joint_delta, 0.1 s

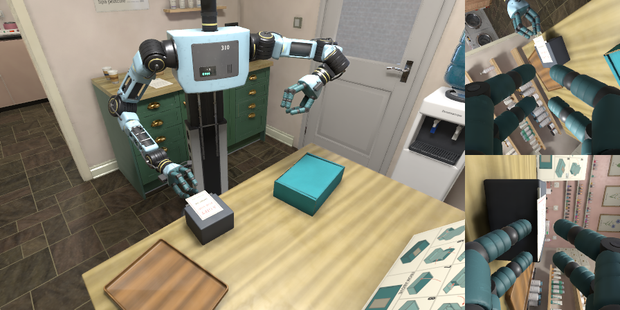R joints -29 36 -11 107 22 15 4, 457 -230 83, 93 36 -9, 9 3 100, 20, tips 18 -18 131, 19 18 131, -19 18 131, -19 -18 131. L joints 71 73 -69 112 129 -61 -76, 441 145 311, 5 -80 -59, 28 58 -76, 12, tips 19 14 131, 19 -14 131, -19 -14 131, -19 14 131. Torso joints 814. Base. Camera 1131 -349 663, -77 32 -55, 38 92 -1

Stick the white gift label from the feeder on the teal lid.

R561486468458495490503501t500500500i500501500m500501500 L500501500501501500499501t500500500i500500500m500500500r500500500 B500500500
